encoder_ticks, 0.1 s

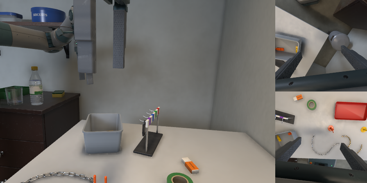R joints 101 -6 -80 56 -86 103 -117, 665 118 1094, 0 0 -100, 0 -100 0, 128. L joints 20 86 -4 126 92 -105 79, 404 510 1005, 5 5 -100, -68 73 1, 128. Torso joints 678. Camera 789 -178 1108, -21 96 -19, 97 22 4
3193,1979,1139,2683,1067,3222,720,128,2281,3023,2000,3482,3096,852,2952,128,678

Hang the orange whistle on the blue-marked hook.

3192,1979,1138,2684,1067,3222,720,128,2310,2996,1980,3502,3076,840,2999,128,679
